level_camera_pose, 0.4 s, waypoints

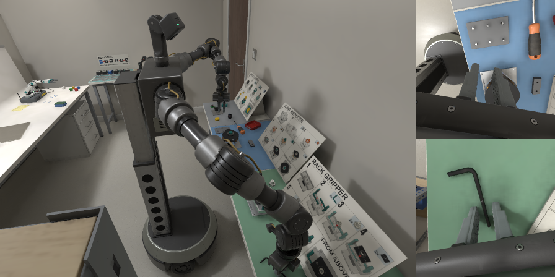R 225 806 371, 0 100 0, 81 0 59, 22. L 69 637 1318, 0 100 0, 97 0 -23, 22. Base. Camera 818, -2 55 84, 100 4 0
R556702343500600500581500559022 L517659580500600500597500477022 B500500500

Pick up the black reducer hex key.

R556702343500600500581500559000
